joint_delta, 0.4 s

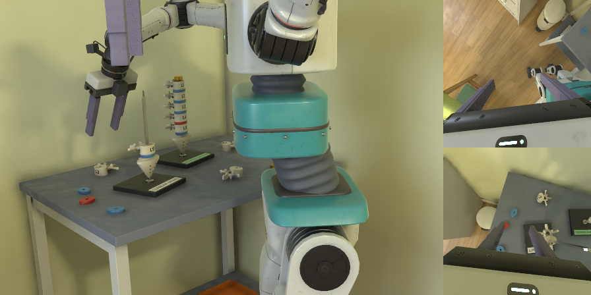R joints 99 49 -106 116 -112 88 111, 482 -278 958, 31 -29 -91, -68 -73 0, 69. L joints 13 124 16 113 133 -101 28, 293 369 1212, 0 0 -100, 0 -100 0, 128. Torso joints 395. Base. Camera 154 1223 1287, 1 -97 -26, -100 0 -4

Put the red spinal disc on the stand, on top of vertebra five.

R416346516275550563768486 L500500500499501500499500 B500500500
